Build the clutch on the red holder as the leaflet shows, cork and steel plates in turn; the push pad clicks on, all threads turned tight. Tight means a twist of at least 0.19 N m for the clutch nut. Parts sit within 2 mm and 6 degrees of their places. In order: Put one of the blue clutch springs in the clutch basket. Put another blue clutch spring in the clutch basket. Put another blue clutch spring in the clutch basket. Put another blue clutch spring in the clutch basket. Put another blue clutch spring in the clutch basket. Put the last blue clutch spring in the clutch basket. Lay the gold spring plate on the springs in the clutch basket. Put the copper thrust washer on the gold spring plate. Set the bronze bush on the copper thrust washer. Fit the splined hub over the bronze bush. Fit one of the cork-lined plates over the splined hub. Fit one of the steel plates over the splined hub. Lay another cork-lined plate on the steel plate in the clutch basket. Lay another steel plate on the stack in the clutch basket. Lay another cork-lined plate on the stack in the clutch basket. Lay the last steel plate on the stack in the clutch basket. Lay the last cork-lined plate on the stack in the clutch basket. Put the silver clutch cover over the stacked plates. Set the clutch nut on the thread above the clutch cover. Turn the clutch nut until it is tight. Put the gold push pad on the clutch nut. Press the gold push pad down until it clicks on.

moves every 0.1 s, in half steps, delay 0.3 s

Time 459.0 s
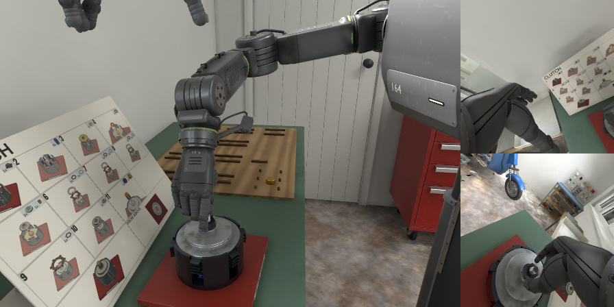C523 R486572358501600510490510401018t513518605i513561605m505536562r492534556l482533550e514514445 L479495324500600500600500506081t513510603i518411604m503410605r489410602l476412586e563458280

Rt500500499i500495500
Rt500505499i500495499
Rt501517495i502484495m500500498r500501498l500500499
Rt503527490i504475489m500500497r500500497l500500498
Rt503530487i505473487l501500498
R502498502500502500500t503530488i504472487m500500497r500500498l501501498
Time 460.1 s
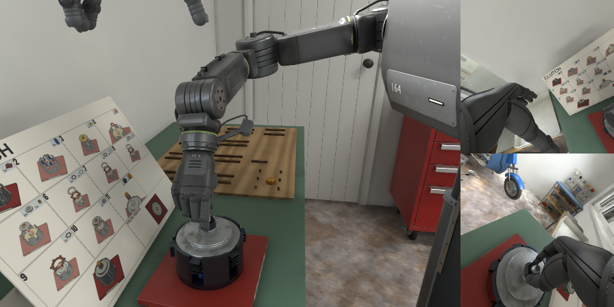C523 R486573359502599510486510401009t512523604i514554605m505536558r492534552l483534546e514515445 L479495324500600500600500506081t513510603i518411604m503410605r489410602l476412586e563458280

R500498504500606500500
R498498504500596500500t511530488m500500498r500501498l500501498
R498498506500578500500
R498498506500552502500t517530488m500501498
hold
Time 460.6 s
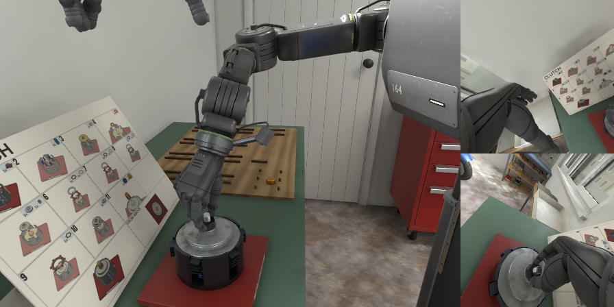C523 R487573358507599508435511425009t504524604i514554605m506536555r492534549l482534544e513511446 L479495324500600500600500506081t513510603i518411604m503410605r489410602l476412586e563459280

Rt519530487m500501499r499501499
hold
hold
hold
hold
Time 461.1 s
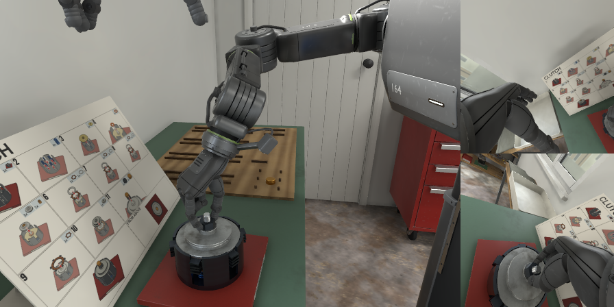C523 R486573359508600505417510445010t510524604i513554605m505538553r492535547l482535543e513512443 L479495325500600500600500506081t513510603i518411604m503410605r489410602l476412586e563459280

hold
Rt507516495i502486495
Rt499500500i500499500
Rt500499500i500501500
R502498502500502500500t500499500i500501500
Rt501498500i500501500
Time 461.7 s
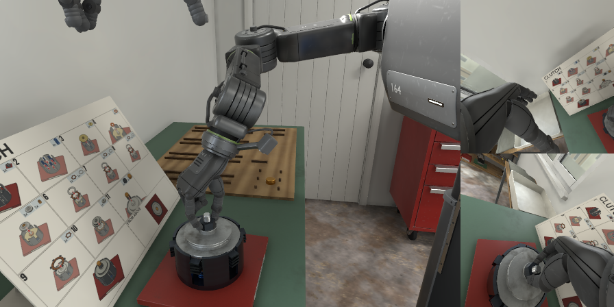C523 R486573359508599506417510446010t510523604i513554605m506538552r491535547l482535543e513512443 L479495324500600500600500506081t513510603i518411604m503410605r489410602l476412586e563459280

Rt501498500i500502500
Rt502493500i500507500m500499504r500500502l500500502
Rt502495500m500500505r500499503l500499502
Rt502497500i500503500m500500505r500499506l500498505
Rt501500500m500500505l500499503
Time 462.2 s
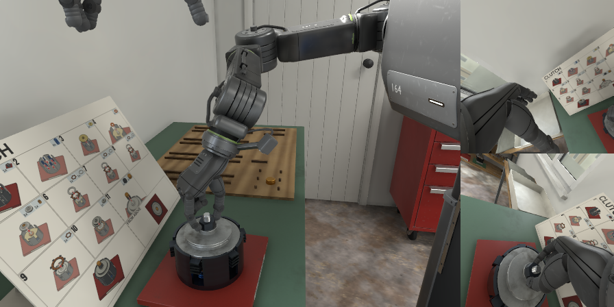C523 R486572358509599506416510446015t510520605i513557606m506538552r491535547l482535543e513512443 L479495324500600500600500506081t513510603i518411604m503410605r489410602l476412586e563459280

R502498502500486500500m500500504r500500504
R502498502500464500500i499500500m500499503l501500501
R502498502500428500500m500500502r500500502l501500501
R504500502500392500500l500500501
R504498502500364500500l500500501
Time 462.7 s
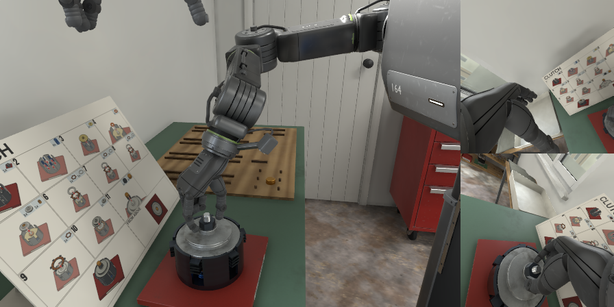C523 R486572358509599506418510444021t512516605i513562606m506537561r491534554l481533547e513512443 L479495324500600500600500506081t513510603i518411604m503410605r489410602l476412586e563459280

R502498502498350500500l500500501
R500496500496356500500
R502496500494374500500l501500501
R504496500494406500500t500506500i500494500
R504498500496444500500
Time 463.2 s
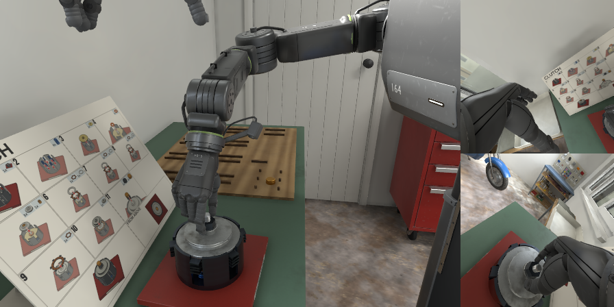C523 R486573359503599513479513403021t512516605i512563606m506537562r491534555l482533549e514513446 L479495324500600500600500506081t513510603i518411604m503410605r489410602l476412586e563459280

Ri500493500
R502498502500490500500t500505500i500493500
Rt501500500i501493500
Rt501506499i501493498
Rt502517495i503483494m500500498r500500498l500500499
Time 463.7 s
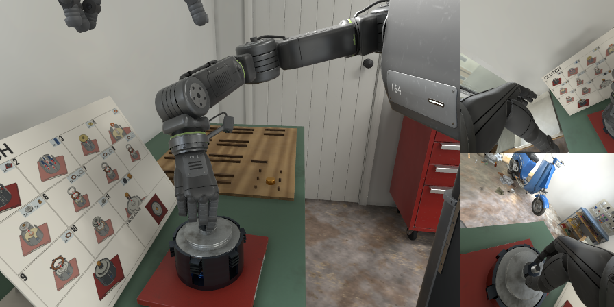C523 R486573358497599510529510405013t512521605i512556606m506537562r491534555l482533550e514518440 L479495324500600500600500506081t513510603i518411604m503410605r489410602l476412586e563459280

Rt503528489i505474487m500500497l500500498
R502498504500508500500t503530487i506472486r500500497e498492502
R504498504500520500500t503530487i506471486m500500497l501500498
R502498504500540500500r500500498l501500498
R502498504500564500500m500500497r500500498
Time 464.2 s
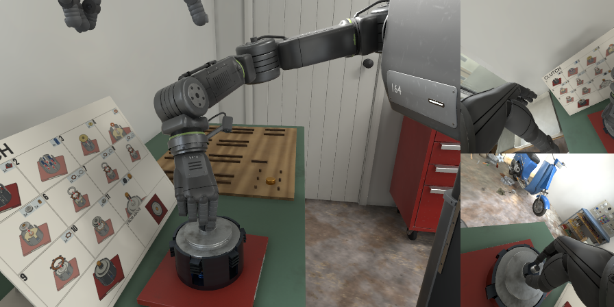C523 R486573358497599510530510405010t513523604i513554605m506537560r491534554l482533548e514518439 L479495324500600500600500506081t513510603i518411604m503410605r489410602l476412586e563459280

R500498504500582500500r500500498l500500498
R500498502500594500500
R498498504500598500500t509529488m500500498r500500498l500500498e495458514
R498498504500600502500
R498498504500602502500t514529488m500500498r500501498l500501499
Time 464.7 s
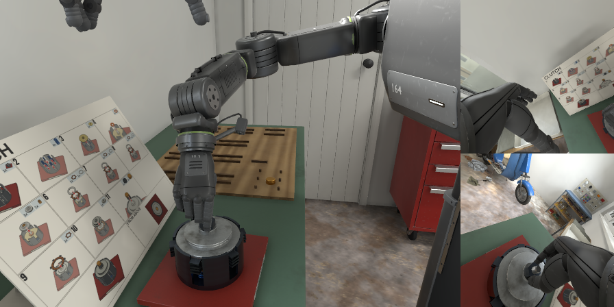C523 R486573358500599511502511401009t508523604i513554605m506537556r492534551l482533546e514515444 L479495324500600500600500506081t513510603i518411604m503410605r489410602l476412586e563459280

R498498506500602502500
R498498506498594502500t517529488m500501498l500501499
R498498506500578502500
R500498508500556502500t520529488r500501499l500501499
R502496506
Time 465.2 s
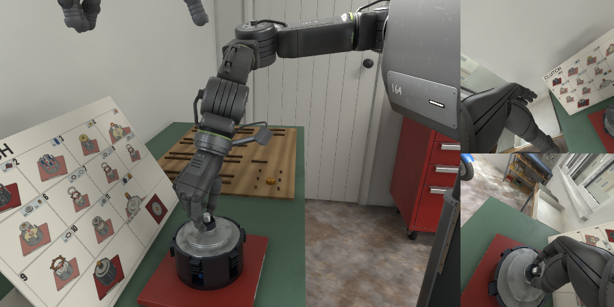C523 R486573358508599508436511424008t502524603i514553606m506537554r492535548l482534544e513509445 L479495324500600500600500506081t513510603i518411604m503410605r489410602l476412586e563459280

Rt520530487
R502498506502508500500
Rt521530487i504472487
hold
Rt522530486
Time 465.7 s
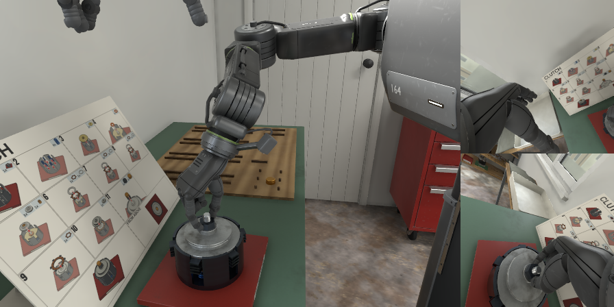C523 R486573358509599505417510445009t503524603i514553605m506538552r492536547l482535543e513509443 L479495324500600500600500506081t513510603i518411604m503410605r489410602l476412586e563459280

Rt512516496i501485495
Rt499500500i499500500
Rt499499500i499501500
R502498504t500498500i499501500
Rt501498500i500501500
Rt501497500i500501500
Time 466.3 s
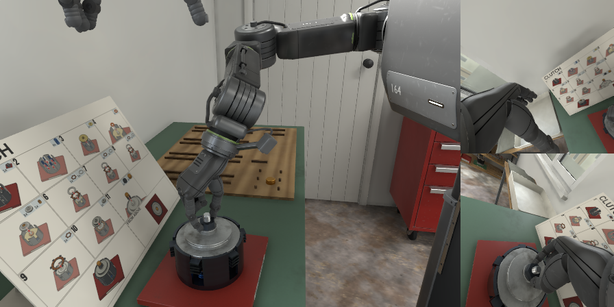C523 R486573358509599505416510446011t503523603i515555606m506538552r492536547l482535543e513509443 L479495324500600500600500506081t513510603i518411604m503410605r489410602l476412586e563459280

Rt504493500i500506499m500499504r500500501l500499503
Rt506494501i499507499m500498506r500498505
Rt506497501i498505499m500498506l501498505
Rt505500501i499501500m500500505r500499503l500500503
R502498502500492500500i499499500m499500504r500500502l500500502
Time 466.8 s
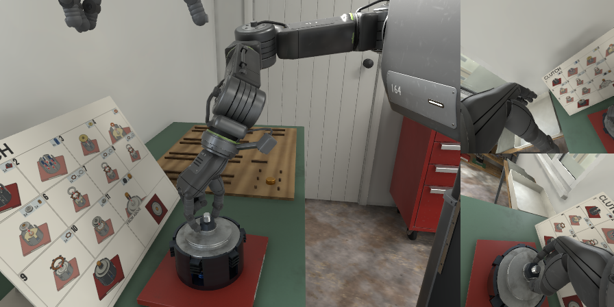C523 R486573359509599505416511447018t506518604i514560606m506537555r492535548l482535544e513509443 L479495324500600500600500506081t513510603i518411604m503410605r489410602l476412586e563459280

R502498502500478500500r500500502l500500501
R502498502500452500500t501500500l500500501
R504498502500422500500i500499500r500500502l500500501
R502498502498410502500e501498520
R502498502498418502500l501499501
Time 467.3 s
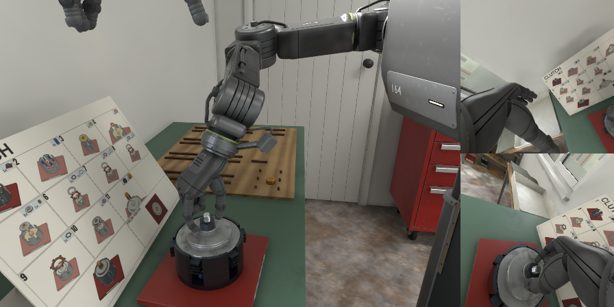C523 R486572358509599506419511442020t512517605i513563605m505536562r492534554l482534548e513509443 L479495324500600500600500506081t513510603i518411604m503410605r489410602l476412586e563459280

R500498500498440502500t501506500i500495500l501499501
hold
R502498502498484500500i500495500
R502498502i500495500
Rt500500499i500495500
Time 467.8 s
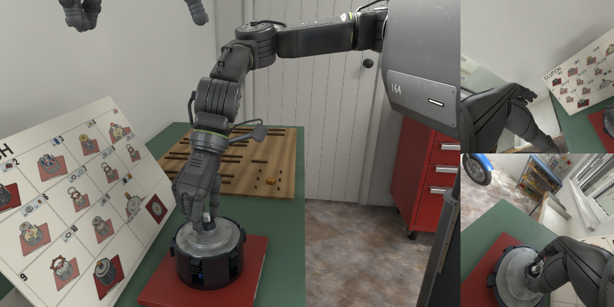C523 R486573358504599510457511410016t512519605i513560605m505536562r492534555l482533550e513509446 L479495324500600500600500506081t513510603i518411604m503410605r489410602l476412586e563459280

Ri500495500
Rt500506499i500495499
Rt501518496i502485495m500501499r500500498l500500499
Rt502528490i504476489m501500497l500500498
Rt503530488i505473487r500500497
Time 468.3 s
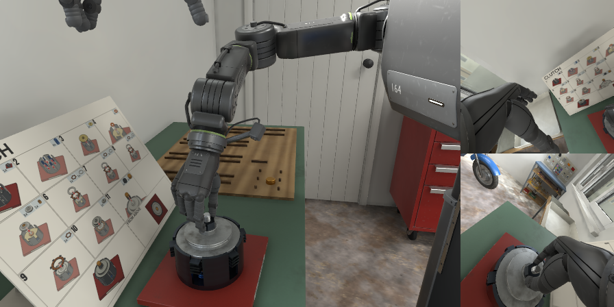C523 R486572358504600509461510408013t513520604i513555606m505536562r492534555l482533550e513509446 L479495324500600500600500506081t513510603i518411604m503410605r489410602l476412586e563459280

R502498502500506500500t503530488m500500497l501500498
R502498502500516500500i504473487m500500497r500500498l501500498
R502498502502536500500r500500498
R502498502502558500500m500500497r500500498l500500498
R502498504500578500500e499494486
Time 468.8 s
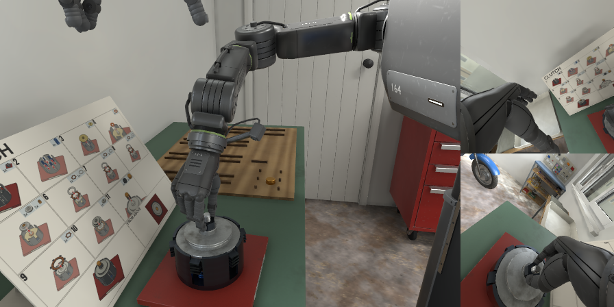C523 R486573358504600509460510409009t513523604i513553605m505536558r492534552l483533547e513509446 L479495324500600500600500506081t513510603i518411604m503410605r489410602l476412586e563459280

R500498504500588500500t507530488m500500498r500500498l500500498
R500498504500594500500e498496466
R500498506500594500500t512530488m500501498r500501498l500501499
R498498506500588502500t516529488l500501499
R500498508500572502500e500498462
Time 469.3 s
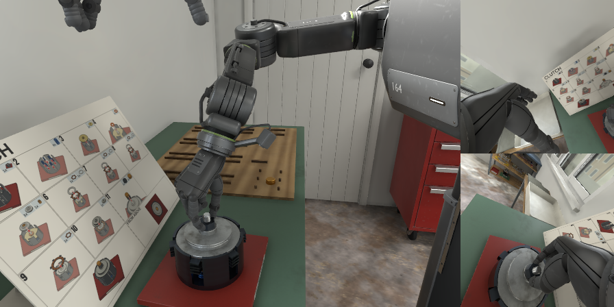C523 R486573358508599507426511434009t505524604i514553605m505536555r492533549l482533545e513509444 L479495324500600500600500506081t513510603i518411604m503410605r489410602l476412586e563458280

R500498508500552502500t520529488r499501499l500501499e500492468
Rt521530488
Rt522530487
hold
Rt524530487r500501499
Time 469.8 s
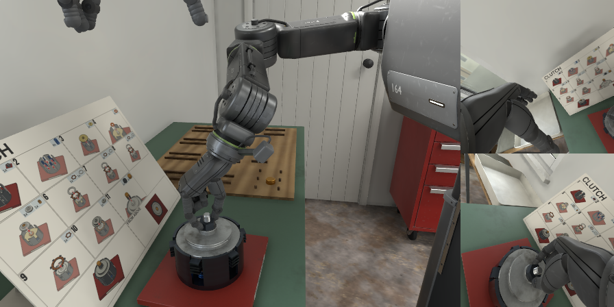C523 R486573358510599501403510476008t502524603i515552605m505537553r492535547l482534543e513508438 L479495324500600500600500506081t513510603i518411604m503410605r489410602l476412586e563459280

hold
hold
Rt517526490i502478490
Rt507510498i500492497
Rt499500500i501500500
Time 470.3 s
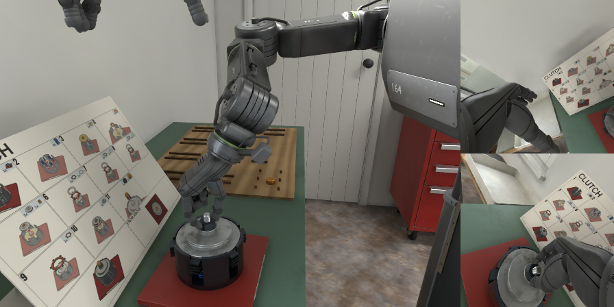C523 R486573358510600501403510479009t504524604i515552605m505537553r491536547l482535543e513508437 L479495324500600500600500506081t513510603i518411604m503410605r489410602l476412586e563458280

Rt500499500i501501500
Rt501498500i500501500
Rt501498500i500501500
Rt502494500i500504500m500500501r500499501l500500501
Rt505492501i499510500m500499505r500498503l500500503
Rt506494501i498511500m500498506r500500504l500499502
Rt506498501i497505500m500499506r500499503l500498504
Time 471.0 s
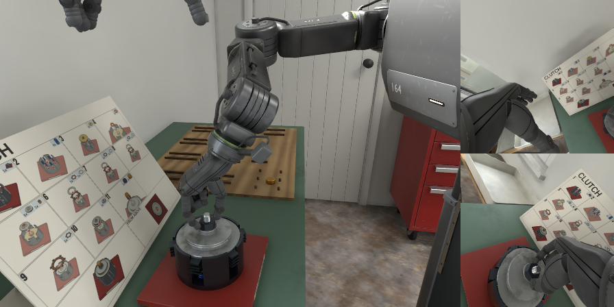C523 R486572358510600501403510480013t504521604i516556605m505537553r491536547l482535543e513507437 L479495324500600500600500506081t513510603i518411604m503410605r489410602l476412586e563458280

Rt504500500i498499500m500500505r500499505l500499503
R502494502r500499504l500500503
R502488502r500500503
R502478502t501500500l501500501
R502472504r500500501l501500501e498472496
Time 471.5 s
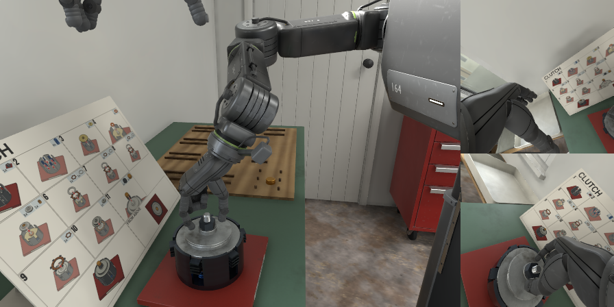C523 R486572358510599502403510480024t511514605i513565606m505536560r492534552l481533547e513508436 L479495324500600500600500506081t513510603i518411604m503410605r489410602l476412586e563459280

R502470502e498464496
R502474502l500500501e500462494
hold
hold
hold
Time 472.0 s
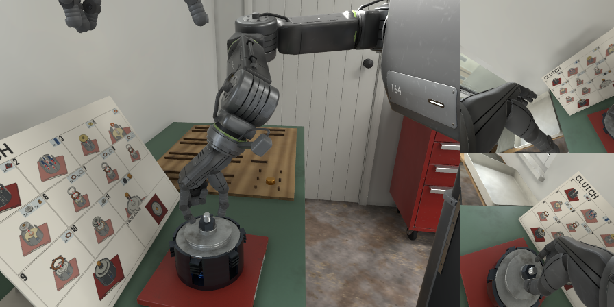C523 R486569358510599502403510480023t512515605i513564606m505536562r492533555l482533549e513504437 L479495324500600500600500506081t513510603i518411604m503410605r489410602l476412586e563459280

hold
R504488508500498500500
R509478517500492500500
R519470545500476500500
R533470572500458502500
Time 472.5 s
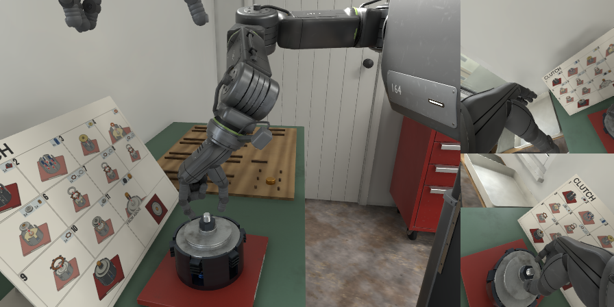C523 R486567358510599502403510480023t512515605i513564606m505536562r492533555l482533550e513501436 L479495324500600500600500506081t513510603i518411604m503410605r489410602l476412586e563459280

R547480605498442502500
R556492627498428504500e532480664
R563504640496422504500e549486675
R567512644496418504500
R569520644496416502500
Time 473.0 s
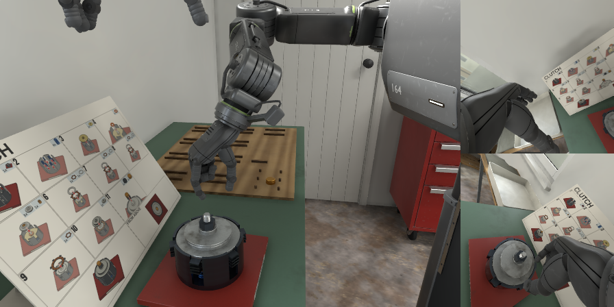C523 R491563370508600504409509459023t512515605i513564606m505536562r492533555l482533550e513498449 L479495324500600500600500506081t513510603i518411604m503410605r489410602l476412586e563459280

R569530646496416502500
R569540644496416500500
R565548644494418500500
R563556642494418500500e607524608
R563562638492420500500
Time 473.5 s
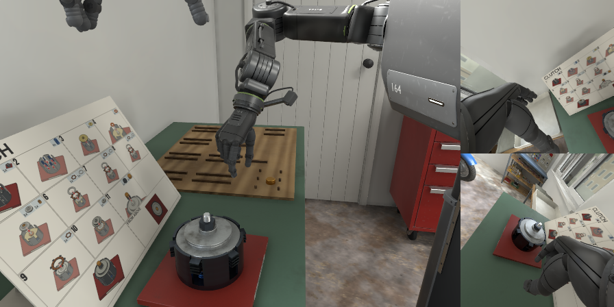C523 R501565394503600505439506421023t512515605i513564606m505536562r492533555l482533550e526496482 L479495324500600500600500506081t513510603i518411604m503410605r489410602l476412586e563459280

R561564634492422500500
R558564625494428500500
R548554601494440500500
R537540576496456500500
R521524545498472500500
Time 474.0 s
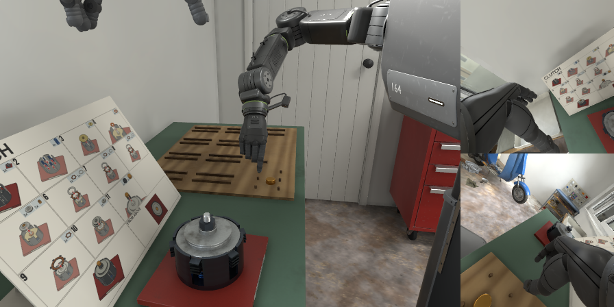C523 R514577424501600502494502400023t512515605i513564606m505536562r492533555l482533550e546501503 L479495325500600500600500506081t513510603i518411604m503410605r489410602l476412586e563459280

hold
R504504508
hold
hold
hold
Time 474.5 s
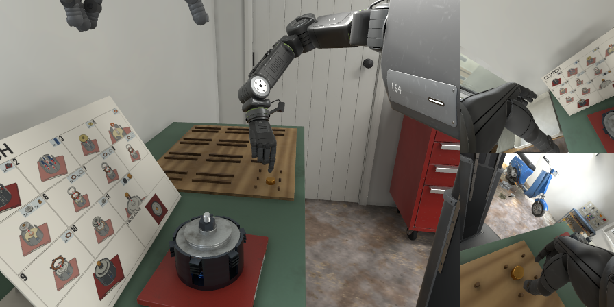C523 R519584436500600500519500402023t512515605i513564606m505536562r492533555l482533550e555506508 L479495325500600500600500506081t513510603i518411604m503410605r489410602l476412586e563459280

hold
hold
R502500498
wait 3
R506506500
R510514499
R514530499
R516540499
R514544499
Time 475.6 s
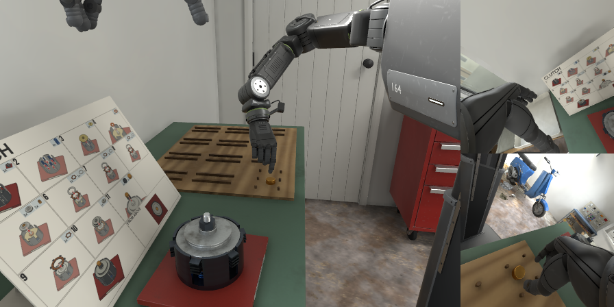C523 R520584436500600500519500402023t512515605i513564606m505536562r492533555l482533550e555506508 L479495325500600500600500506081t513510603i518411604m503410605r489410602l476412586e563459280

R512542499
R506532500500502500500
R504522500
hold
hold
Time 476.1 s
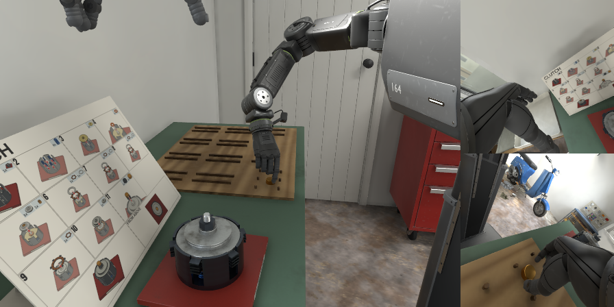C523 R522592436500600500519500402023t512515605i513564606m505536562r492533555l482533550e554508507 L479495325500600500600500506081t513510603i518411604m503410605r489410602l476412586e563459280

hold
R502500500t500503500i500497500
Rt500505500i500494500
Rt500505500
Rt500505500i500494500
Rt500504500i500494500
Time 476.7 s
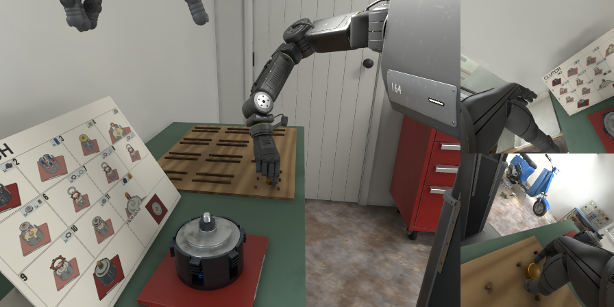C523 R522594436500600500518500402020t513516605i513562606m505536562r492533555l482533550e553509507 L479495325500600500600500506081t513510603i518411604m503410605r489410602l476412586e563459280

Rt500505500i500494500
Rt500503499i500496499
Rt501508498i501492497m500500499r500501499l500500499
Rt501512497i502488496m500500497r500500497l500500498
Rt501513497l501500498
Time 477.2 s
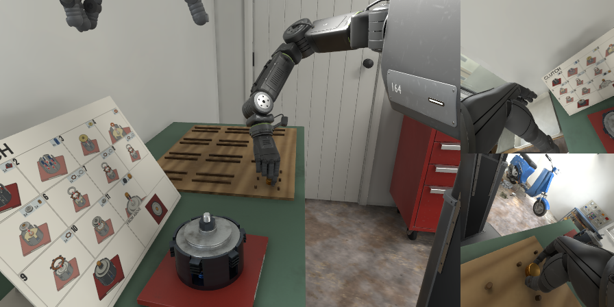C523 R522594436500600500518500402013t513520605i513556606m506536562r492533555l482533550e553509507 L479495325500600500600500506081t513510603i518411604m503410605r489410602l476412586e563459280

Rt501513497i501489497m500500497r500500498l501501498
Rm500500497r500500498l501501498
Rr500500498l500500498
Ri502488497m500500497r500500498l500500498
hold
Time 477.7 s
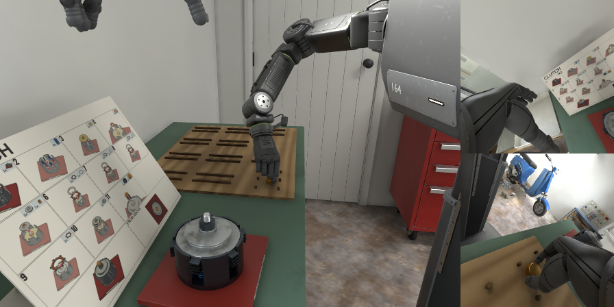C523 R522594436500600500518500402011t513521604i513554605m506536558r492534552l482534547e553509507 L479495325500600500600500506081t513510603i518411604m503410605r489410602l476412586e563459280

Rm500500497r500500498l500500498
hold
R502498500
R502492500m500501499r500501499l500501499e498492500
R502482498e498488500
R500460494
R497440486
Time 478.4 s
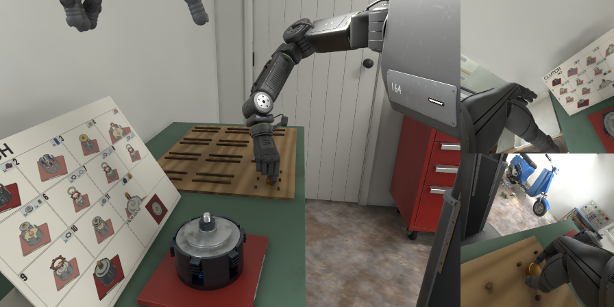C523 R522594436500600500518500402011t513521605i513554606m506536554r492534549l482534544e553509507 L479495325500600500600500506081t513510603i518411604m503410605r489410602l476412586e563459280

R484426463500498500500r499501499
R472420436500496500500
R458426404500494500500
R449430383500494500500e397472430
R442438367500494500500e388470411
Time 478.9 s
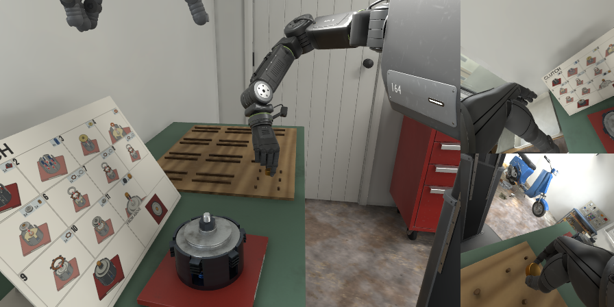C523 R521587434500600500518500402012t513521605i513554606m506537553r492535548l482535543e554506507 L479495325500600500600500506081t513510603i518411604m503410605r489410602l476412586e563459280

R439440362500494500500e389470399
R439446360500494500500e397476390
R439450358498494500500e407484384
R437456356498494500500e414490373
R437464356498494502500e424496367
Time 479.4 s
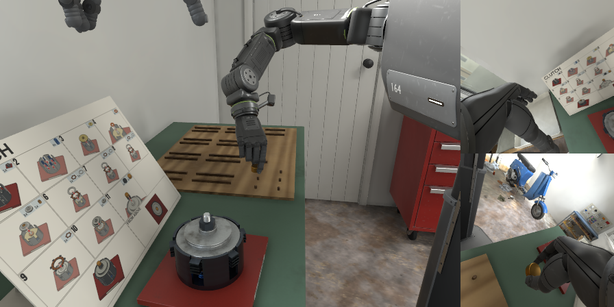C523 R510573410501600501523501403012t513521605i513554606m506537553r491535547l482535543e536501495 L479495325500600500600500506081t513510603i518411604m503410605r489410602l476412586e563459280

R435472354498492502500e433504360
R435478354
R437484356498494502500
R441490365498494502500
R453496391
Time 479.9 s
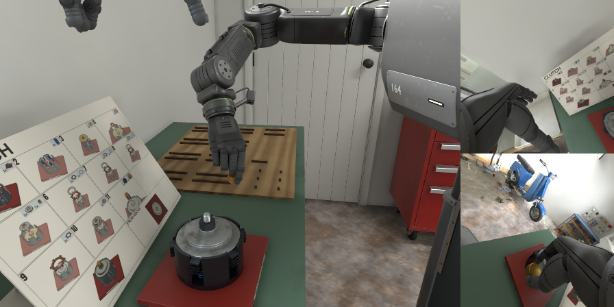C523 R497565383501600501527501404012t513521605i513554606m506537553r491535547l482535543e519498470 L479495324500600500600500506081t513510603i518411604m503410605r489410602l476412586e563459280

R467498422498496502500e490516408
R481500455e497510444
hold
hold
hold
